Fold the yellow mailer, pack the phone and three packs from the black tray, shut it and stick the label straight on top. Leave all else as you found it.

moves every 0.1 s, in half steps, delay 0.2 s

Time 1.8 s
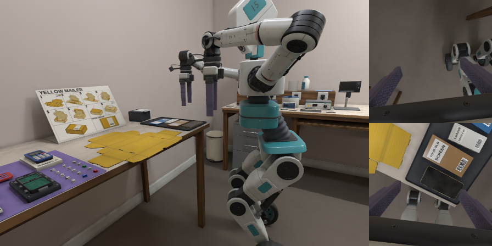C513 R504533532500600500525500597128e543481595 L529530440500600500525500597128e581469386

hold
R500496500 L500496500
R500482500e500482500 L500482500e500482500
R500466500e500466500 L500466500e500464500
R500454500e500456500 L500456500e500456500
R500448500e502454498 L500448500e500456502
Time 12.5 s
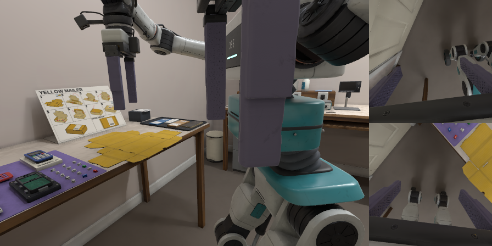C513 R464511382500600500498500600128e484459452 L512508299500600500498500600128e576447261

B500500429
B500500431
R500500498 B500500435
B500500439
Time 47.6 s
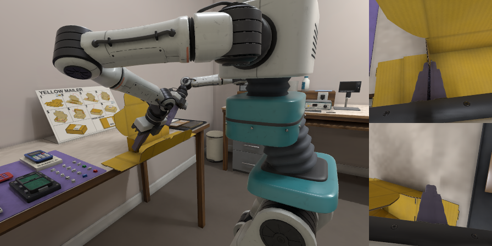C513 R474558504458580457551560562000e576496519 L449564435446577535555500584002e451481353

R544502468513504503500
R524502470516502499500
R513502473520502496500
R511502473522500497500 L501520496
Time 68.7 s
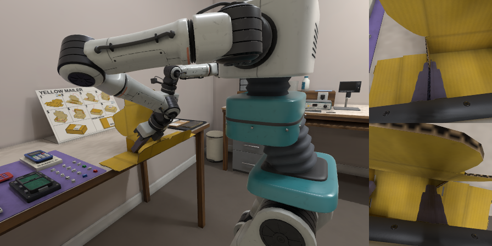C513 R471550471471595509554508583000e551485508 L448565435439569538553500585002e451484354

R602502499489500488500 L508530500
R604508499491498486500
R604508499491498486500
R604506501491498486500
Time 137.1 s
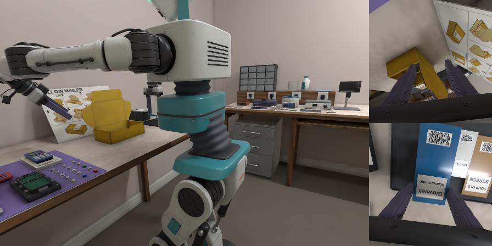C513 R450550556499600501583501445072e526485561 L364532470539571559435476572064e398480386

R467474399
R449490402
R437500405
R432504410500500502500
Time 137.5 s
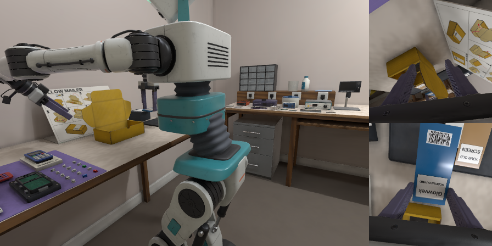C513 R445541534496600503584505446072e520481560 L364532470539571559435476572064e398481386

R431506412
R429506413
R428506411
R428506411
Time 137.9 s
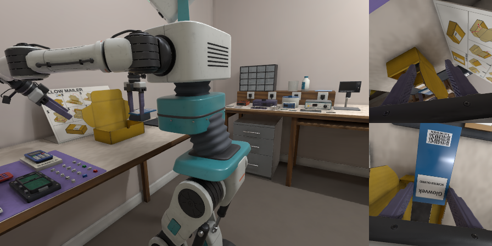C513 R430542514496600503584505446072e500481551 L364532470539571559435476572064e398481385

R429506413
R429506413
R434504418
R459502451
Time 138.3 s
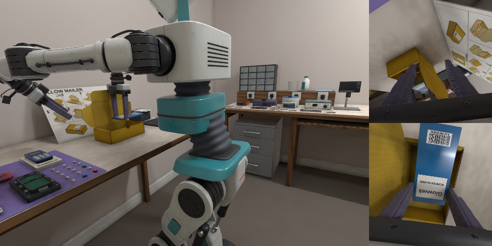C513 R414543494497600503584504446072e482481535 L364532470539571559435476572064e398481385

R485500487
hold
R500500502
hold
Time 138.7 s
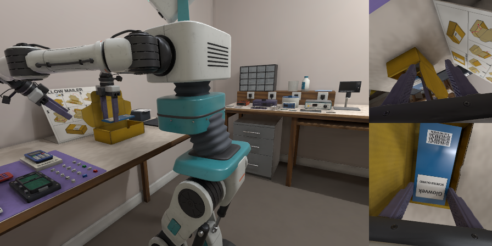C513 R407544485496600503584505446072e473481523 L364532470539571559435476572064e398481385

hold
R497536505
R495574507
R497586505
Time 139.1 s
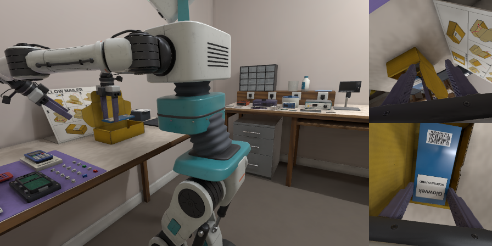C513 R407545485495600503584506446072e473481523 L364532470539571559435476572064e398481385

R498578502
R500554500
R500530500500500500511
R500512500
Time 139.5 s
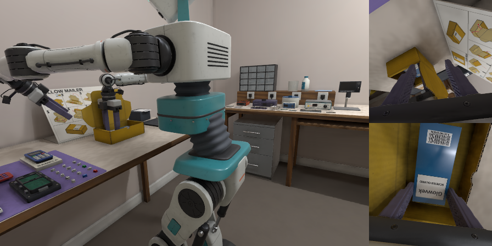C513 R407563486496600503584505446072e474489522 L364532470539571559435476572064e398481385

hold
hold
hold
hold
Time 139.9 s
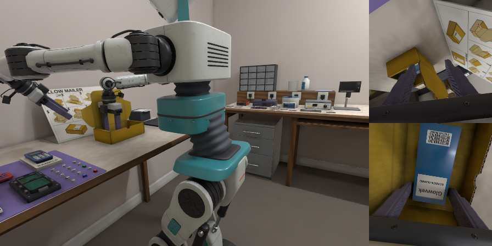C513 R406565486496600503584505446083e474491522 L364532470539571559435476572064e398481385

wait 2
R500460500
R500418502
R506406507
R516416517
R540446547
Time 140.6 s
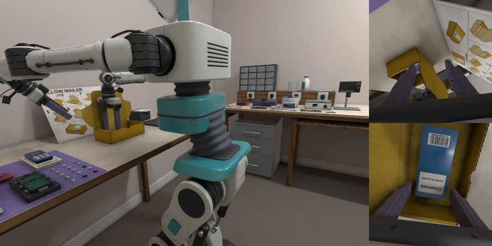C513 R406556486496600503584505446083e474487523 L364532470539571559435476572064e398481385

R565478578
R576492592
R577496594
R578498592
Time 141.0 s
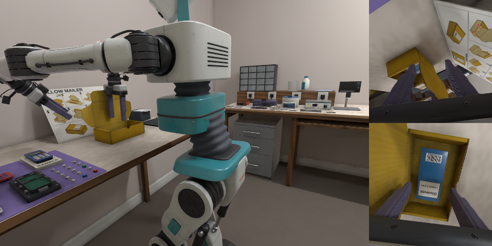C513 R415543496495600503584506446083e481481535 L364532470539571559435476572064e398481385

R578498592500500498500
R579498594
R580500591500500498505
R587504582
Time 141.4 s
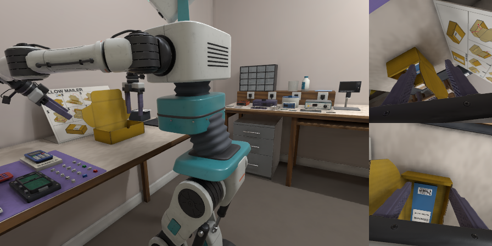C513 R432542517495600503584506446083e501481552 L364532470539571559435476572064e398481385

R596512570499500496500
R603522552497500495500
R607530535497502495500
R611536522498502492500
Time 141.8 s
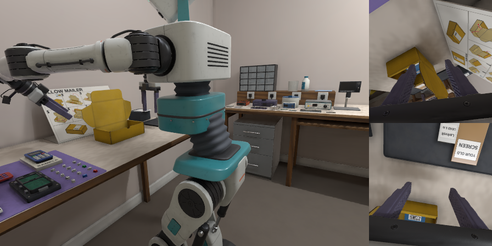C513 R452543535495600503584505446086e524482561 L364532470539571559435476572064e398481385

R605536515498500492500
R563522509
R519508502
hold
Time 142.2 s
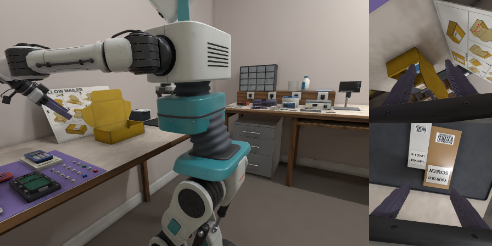C513 R475550541499600501584501445088e548483563 L364532470539571559435476572064e398481385

hold
hold
hold
R500522500
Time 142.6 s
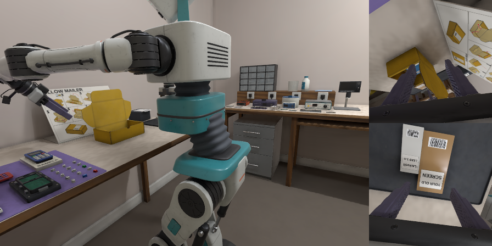C513 R478552541500600500584500446088e550484563 L364532470539571559435476572064e398481385

R502546500500502500500
R502556500
R500552498
R500538498
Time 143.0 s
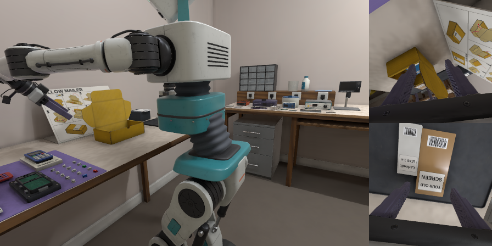C513 R478558541500600500583500445088e550485563 L364532470539571559435476572064e398481385

R500524500
R500518500
R500516500
hold
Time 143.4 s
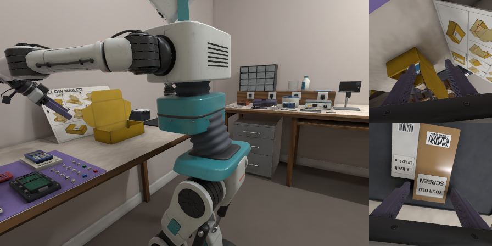C513 R478566541500600500583500445088e549488562 L364532470539571559435476572064e398481385

R500502500
R500500500500502500493
hold
hold
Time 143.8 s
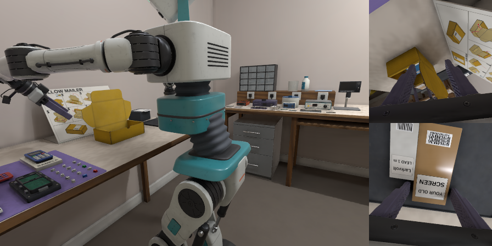C513 R478568541500600500583500445088e549489562 L364532470539571559435476572064e398481385

hold
R500500500500500500493
R500500500500500500493
R500500500500500500493
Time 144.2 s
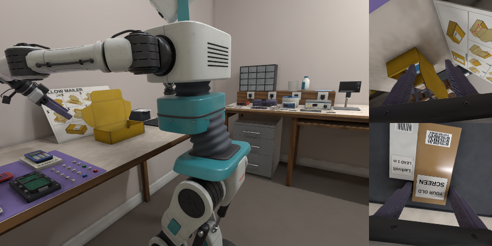C513 R478568541500600500583500444078e549489562 L364532470539571559435476572064e398481385

R500500500500500500493
hold
R500500500500500500493
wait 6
R500478500e502484502
R500450500
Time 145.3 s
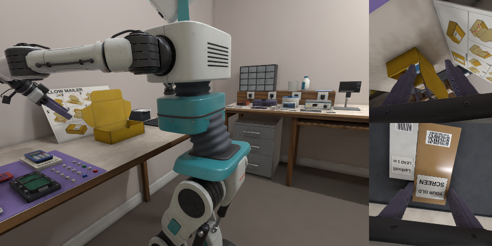C513 R478568541500600500583500444072e549489562 L364532470539571559435476572064e398481385

R488420500
R471404498500498502500
R436418497
R405444493503498504500
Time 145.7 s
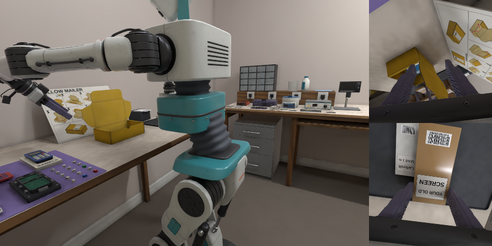C513 R477557541500600500583501444072e549485563 L364532470539571559435476572064e398480386

R390462480
R391474466503498505500
R399486446
R409494427503500504500e397490468
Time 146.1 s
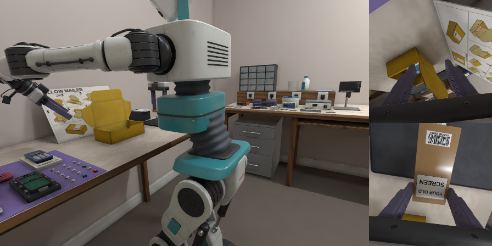C513 R459543539498600501584502445072e530482563 L364532470539571559435476572064e398480385

R417502415e400492460
R422506408
R425508407
R425506407
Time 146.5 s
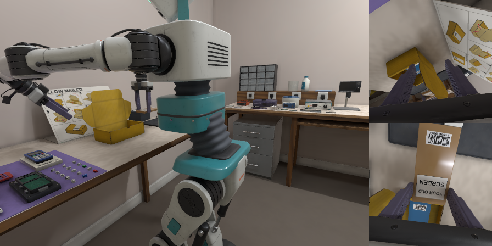C513 R438541524497600503584504446072e507481555 L364532470539571559435476572064e398481385

R425506405
R425506405
R425508407
R431506414
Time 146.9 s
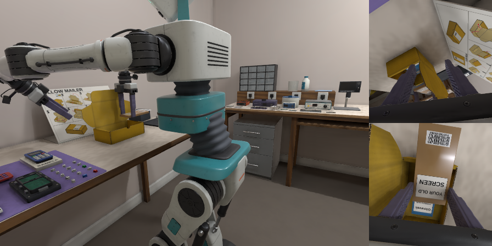C513 R421543503497600503584504446072e486481541 L364532470539571559435476572064e398481385

R456504448
hold
R498500502
hold
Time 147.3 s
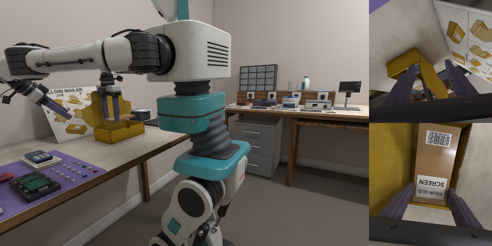C513 R407544485497600503584504446072e473481523 L364532470539571559435476572064e398481385

R500506500
R498534502
R495562507
R497574507
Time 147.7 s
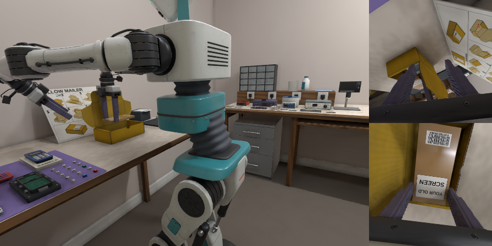C513 R407545485496600503584505446072e474481523 L364532470539571559435476572064e398481386

R498568502
R500548500500500502500
R500526500500500502511
R500510500
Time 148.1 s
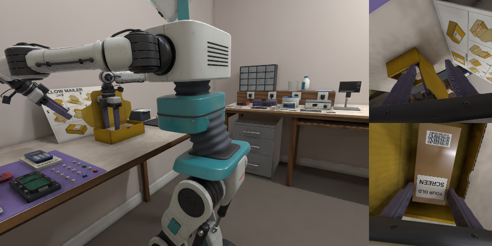C513 R407559486496600503584505446072e474488523 L364532470539571559435476572064e398481385

R500502500
R500500500
hold
hold
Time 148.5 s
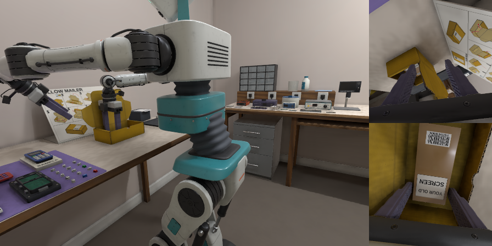C513 R407563486496600503584505446083e474490523 L364532470539571559435476572064e398481385

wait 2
R500462500
R500422502
R508412511
R521424524
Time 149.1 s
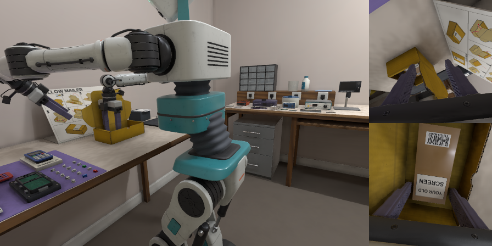C513 R407560486495600503584506446083e474489523 L364532470539571559435476572064e398481385

R543454550
R563482577
R574496589
R576498588
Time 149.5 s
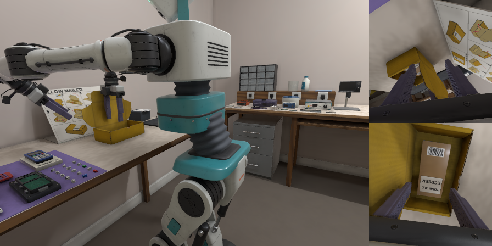C513 R412544492495600503584506446083e478481531 L364532470539571559435476572064e398481386

R573498587
R574498589
R576498588
R575498586500500498493
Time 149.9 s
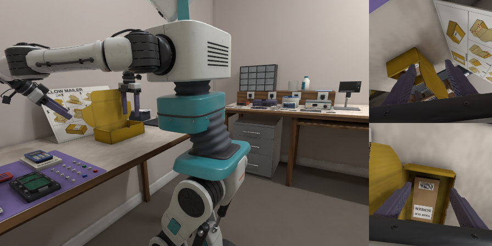C513 R428542512494600503584506446083e496481549 L364532470539571559435476572064e398481386

R573502587499500496500
R575506586
R577512584
R576518582499502496493
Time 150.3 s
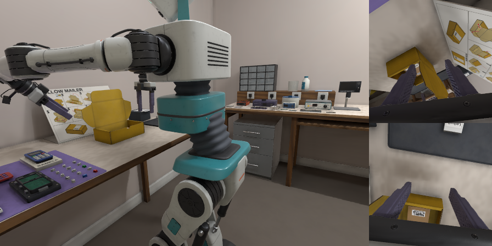C513 R445542532495600503584506446082e517481559 L364532470539571559435476572064e398481386

R576524580499502494500
R576528580497502495493
R578530580
R572528573499500496500
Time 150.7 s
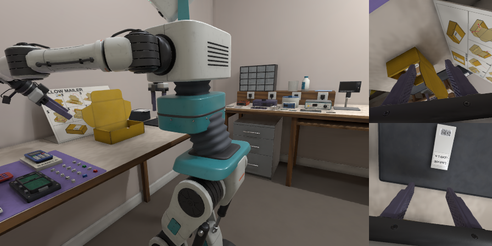C513 R462546550497600502584503445069e537482563 L364532470539571559435476572064e398481385

R544516544
hold
hold
hold
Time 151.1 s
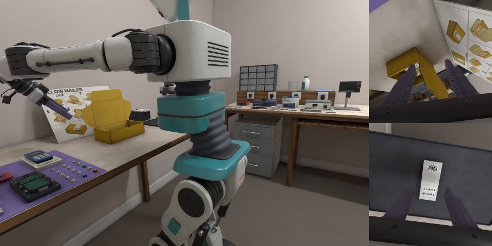C513 R476552565500600500583500445062e551483563 L364532470539571559435476572064e398481386

R500522500
R498546500
R496554501
R498550498
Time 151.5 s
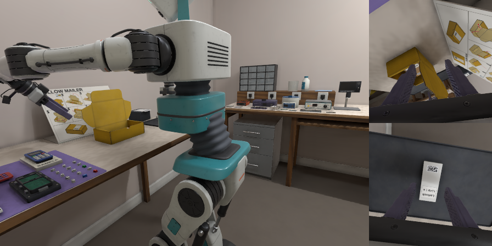C513 R476553565500600500583500445062e551483563 L364532470539571559435476572064e398481385

R500538498
R500524500
R498518502
R500518500
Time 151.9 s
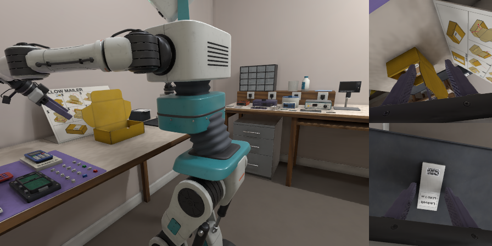C513 R476564565500600500583500445062e550487562 L364532470539571559435476572064e398481385

R500512500
R500504500
hold
R500500500500500500493
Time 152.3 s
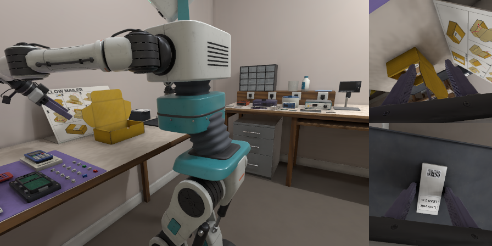C513 R475568565500600500583500445062e550488562 L364532470539571559435476572064e398481385

hold
hold
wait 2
R500498500500500500493
hold
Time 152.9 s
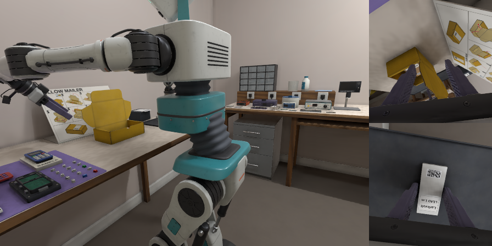C513 R475568565500600500583500445055e550488562 L364532470539571559435476572064e398481385

R500500500500500500493
hold
hold
hold
